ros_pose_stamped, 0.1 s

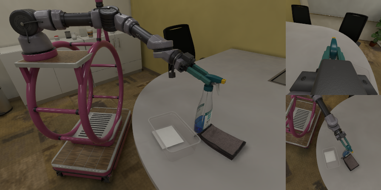R 479 810 246, 60 74 -31, 77 -63 0, 21. Camera 1045 665 515, -84 -16 -51, -16 99 -5
pose: {position: {x: 0.4792, y: 0.8097, z: 0.2463}, orientation: {x: -0.731, y: -0.346, z: -0.531, w: 0.252}}
gripper: {position: 0.0212}

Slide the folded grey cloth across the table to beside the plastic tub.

pose: {position: {x: 0.4959, y: 0.8278, z: 0.2477}, orientation: {x: -0.722, y: -0.366, z: -0.524, w: 0.266}}
gripper: {position: 0.0000}
